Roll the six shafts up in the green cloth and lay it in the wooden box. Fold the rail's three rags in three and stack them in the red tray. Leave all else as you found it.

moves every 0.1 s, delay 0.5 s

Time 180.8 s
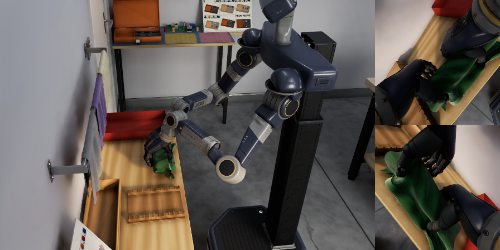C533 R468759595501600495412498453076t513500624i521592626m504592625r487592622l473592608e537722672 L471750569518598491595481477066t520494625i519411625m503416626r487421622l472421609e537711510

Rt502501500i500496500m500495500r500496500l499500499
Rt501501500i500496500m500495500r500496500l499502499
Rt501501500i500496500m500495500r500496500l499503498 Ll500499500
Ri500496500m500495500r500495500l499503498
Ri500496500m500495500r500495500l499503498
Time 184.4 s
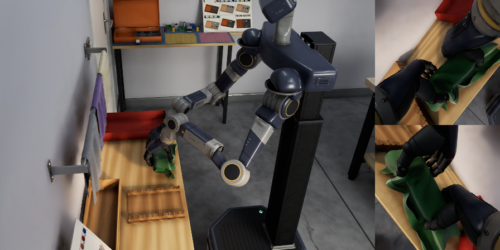C533 R467755595498600506412501453058t521499625i520577625m503566625r487568622l472589609e531719671 L471748569515599503596487475065t521494625i520411625m503417626r487422622l472422609e544715508

R502497500502498501500t496531497i501482497m501491497r500497499 Lt498469493i501522497m501511498r500506500
Rt499525492i500481496m500485497r500498499 Lt500482494i500516497m501513499r500513500l500501500
Rt500518493i500483497m500485498r500498500 L501500500500500500500t500489496i500512497m500513499r500513500l500501500
Rt500515494i500486497m501486498 Lt497513506i500497503m500498503r500503500l500504500
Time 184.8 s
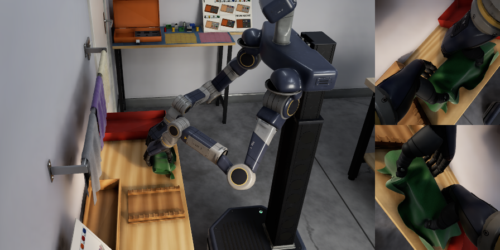C533 R467751595495599515412503453052t522502625i520576625m504563625r488566622l473588610e526717669 L471748568512598513596492473060t521492625i520412625m503422625r487423622l472422609e548717506

Rt500516494i499487496 Lt497514507i501495503m500500503r500506500l500504500
Rt500519493i499486495r500498500 Li501497503m500501502l500505500
Rm499492496 Lt499501501i500503500r500506500l500505500
Rt500518494i499485495 Lt500497501i500499500m500505500r500506500l500505500
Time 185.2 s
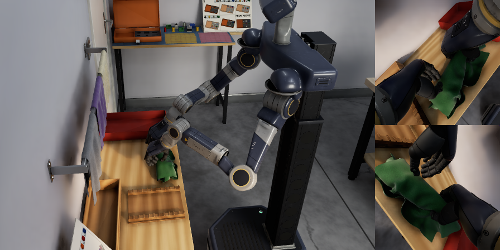C533 R467750595493598518412503452005t518533622i521555622m504551623r488562620l473588610e526716669 L470747568512598515596493472000t518455617i520440622m505439623r487432622l472423609e549717506

Rt500519493r500498500 Li500497500m500505500r500506500l500505500
R501499500500501500500t500519493i496486495 Lt500496500m500505500r500506500l500506500
Rt500520492i495486494 Lt500495500m500505500r500506500l500506500
Ri497485494r500498500 Lt500495500m500505500r500506500l501506500
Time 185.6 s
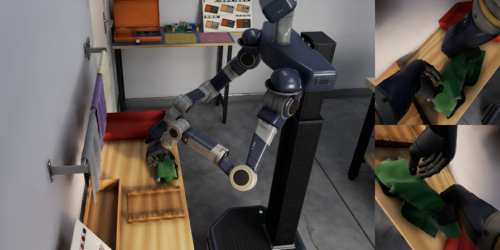C533 R467750595493598518412503452001t518533622i522553624m506546625r488560621l473588610e526716669 L470747568512598515596493472013t515467624i521437625m504441625r487439622l472429609e549717506

Rt501520492i501484493 Lt500495500m500505500r500506499l501506500
Rt501521492 Lt500494498i500504499m500502499r500499499l500508500
Rr500498499 Lt502483493i499511497m500504497r500498500l500507500
Lt503473487i499516495m500506496
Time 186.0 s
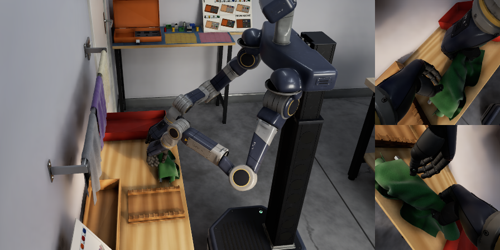C533 R467751595494598518412503453000t517534622i520550624m504545624r488558621l473588610e525716668 L470747568512598515596493472007t515463624i521436625m504447625r487446622l472436609e549717506

Lt503475487i499513496m501508496
hold
R501498500 Li500514495
Lr500501500
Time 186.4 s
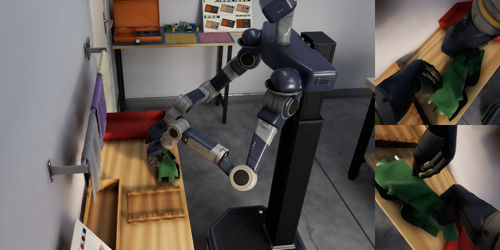C533 R467751595494598518412503453000t517533622i519550625m504545624r488557621l473588610e526716668 L470747568512598515596493472000t515458624i521436625m504451626r487452621l472443610e549717506

hold
hold
hold
hold
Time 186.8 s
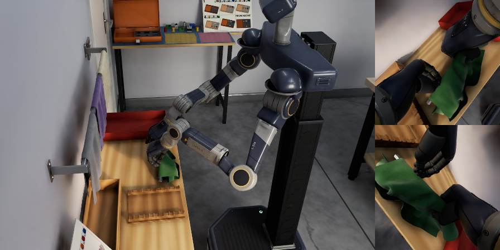C533 R467751595494598518412503453000t517533622i519550625m504545624r488555620l473588610e526716668 L470747568512598515596493472000t517448621i521440625m505454623r487449622l472447609e549717506

hold
hold
hold
hold
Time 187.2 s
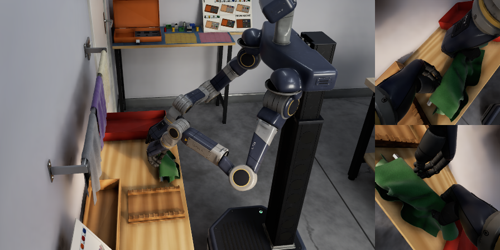C533 R467751595494598518412503453000t517533622i519550625m504545625r488555620l473588610e526716668 L470747568512598515596493472000t517448620i522440625m505454623r487450622l472447609e549717506

hold
hold
hold
hold
